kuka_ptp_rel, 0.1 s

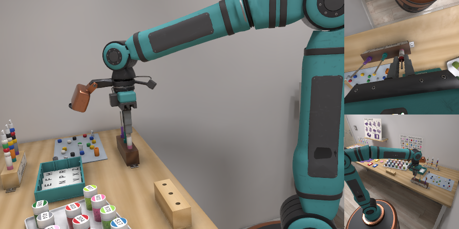R joints 54 -6 111 0 75 -35, 373 -425 112, 0 0 -100, 32 95 0, 14. Base. Camera 796 363 379, -58 -77 -25, -79 62 -6

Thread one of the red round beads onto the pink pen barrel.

PTP_REL {A1 0.01, A2 0.08, A3 -0.10, A4 -0.01, A5 0.18, A6 0.01}
GRIP(27.4)
